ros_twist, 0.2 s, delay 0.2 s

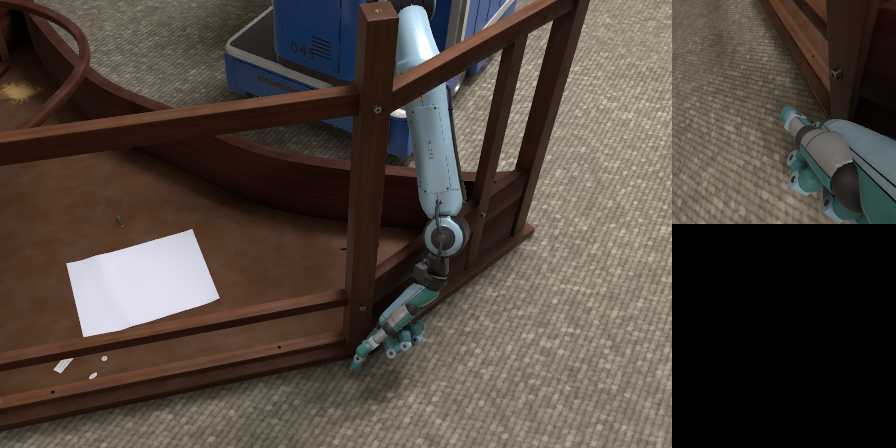R 909 568 82, 53 59 -61, 24 -80 -55, 0, tips 66 124 88, 24 50 75, 5 183 121, -12 45 70, -28 44 65. Camera 1666 823 1287, -60 -34 -72, -51 86 2

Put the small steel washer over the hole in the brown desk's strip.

twist: {linear: {x: 0.004, y: -0.003, z: -0.003}, angular: {x: 0.02, y: 0.00, z: -0.01}}
gripper: {position: 0.000}
thumb: {thumb_x: 0.000, thumb_y: 0.000, thumb_z: 0.000}
index: {index_x: 0.000, index_y: 0.000, index_z: 0.000}
middle: {middle_x: 0.000, middle_y: 0.000, middle_z: 0.000}
ring: {ring_x: 0.000, ring_y: 0.000, ring_z: 0.000}
little: {little_x: 0.000, little_y: 0.000, little_z: 0.000}
